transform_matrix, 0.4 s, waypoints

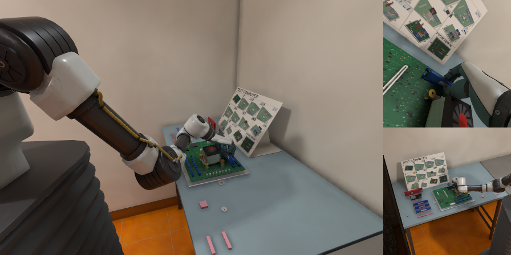R 420 -560 49, -3 -19 -98, 22 -96 18, 0, tips 13 44 122, 24 58 125, 5 60 127, -10 43 56, -22 42 51. Base. Camera -283 -444 510, 91 5 -41, 3 -100 -6
matrix: 0.976 0.215 -0.030 0.420 0.206 -0.960 -0.192 -0.560 -0.070 0.182 -0.981 0.049; gripper: 0.000; thumb: 0.013 0.044 0.122; index: 0.024 0.058 0.125; middle: 0.005 0.060 0.127; ring: -0.010 0.043 0.056; little: -0.022 0.042 0.051
base: 0.000 0.000 0.000

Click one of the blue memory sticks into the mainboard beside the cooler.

matrix: 0.976 0.216 -0.038 0.417 0.206 -0.962 -0.179 -0.558 -0.075 0.167 -0.983 0.050; thumb: 0.020 0.074 0.106; index: 0.020 0.039 0.117; middle: 0.005 0.036 0.114; ring: -0.010 0.042 0.056; little: -0.021 0.041 0.052
